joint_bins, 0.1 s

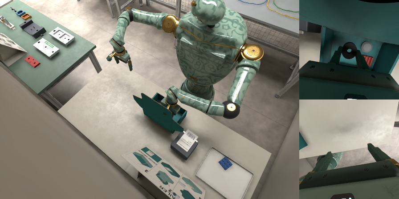R joints 54 87 -42 119 129 -116 70, 377 -428 981, 0 0 -100, 0 -100 0, 110. L joints 85 14 -90 96 97 -105 114, 488 4 888, 22 -1 -98, -3 -100 0, 42. Torso joints 299. Base. Camera 882 246 1919, -36 -34 -87, -59 81 -8

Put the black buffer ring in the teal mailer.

128 128 128 128 128 129 127 255 121 126 126 121 119 135 122 75 128 128 128 128
